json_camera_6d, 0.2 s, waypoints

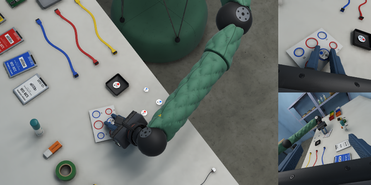R -527 -257 1430, 72 67 -16, -67 74 7, 110. L -89 92 1499, -60 -24 76, 65 -69 30, 23. Camera 1422, -1 -41 -91
{"right": {"position": [-0.527, -0.257, 1.430], "rotation": [-0.164, -0.061, -0.985, -0.670, 0.739, 0.066], "gripper": 0.110}, "left": {"position": [-0.089, 0.092, 1.499], "rotation": [-0.456, -0.679, -0.576, 0.653, -0.695, 0.302], "gripper": 0.023}}

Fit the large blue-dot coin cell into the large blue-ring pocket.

{"right": {"position": [-0.527, -0.257, 1.430], "rotation": [-0.163, -0.062, -0.985, -0.671, 0.739, 0.064], "gripper": 0.110}, "left": {"position": [-0.089, 0.092, 1.499], "rotation": [-0.455, -0.681, -0.574, 0.656, -0.692, 0.301], "gripper": 0.031}}
